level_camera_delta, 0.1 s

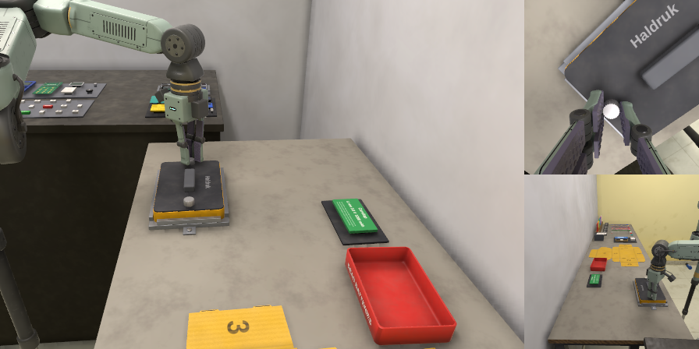R -151 398 826, 0 100 0, -55 0 -84, 18. Base. Camera 459, 2 47 88, 100 -3 0

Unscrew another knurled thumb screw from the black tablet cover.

R500500501500500500496 B500500500
